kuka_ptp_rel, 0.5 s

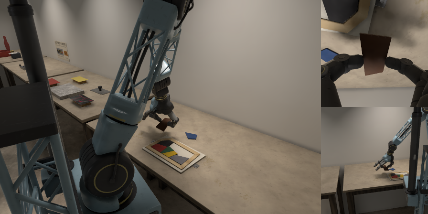R joints 3 25 54 131 -55 22 -22, 464 394 81, 23 26 -94, -46 88 13, 38, tips 0 -32 158, 30 116 164, 0 30 160, -30 116 164. Torso joints 443. Base. Camera -39 -551 641, 42 82 -40, 88 -47 -3

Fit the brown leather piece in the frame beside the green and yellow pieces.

PTP_REL {A1 16.89, A2 3.84, A3 13.34, A4 4.24, A5 -2.43, A6 7.40, A7 -39.53}
GRIP(23.5)
